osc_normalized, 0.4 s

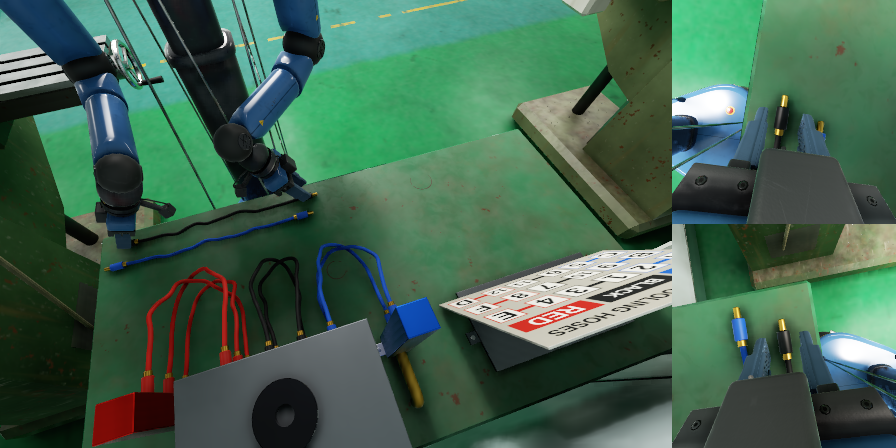R 287 -289 42, 0 -50 -87, -100 0 0, 36. L 289 155 44, 4 50 -86, 100 0 4, 36. Base. Camera 764 126 667, -48 12 -87, 29 96 -4

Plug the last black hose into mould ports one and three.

[0.004, -0.008, -0.134, 0.000, 0.000, 0.000, 0.24, 0.004, 0.002, -0.140, 0.000, 0.056, 0.013, 0.23, 0.000, 0.000, 0.000]
